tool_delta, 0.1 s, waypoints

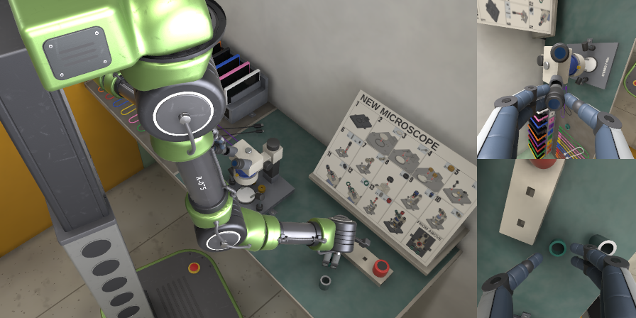R 263 1218 631, 0 100 0, -32 0 -95, 41, tips 0 -30 145, 12 29 146, -12 29 146. L -69 982 821, 56 68 48, -52 73 -44, 20, tips 0 18 144, 12 -18 146, -12 -19 146. Base. Camera 1991, 0 78 63, 100 0 0

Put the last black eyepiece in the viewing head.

R500500500500500499499t500500500i500500500m500500500 L503500506502500500486t500486494i500511496m500513495 B500500500
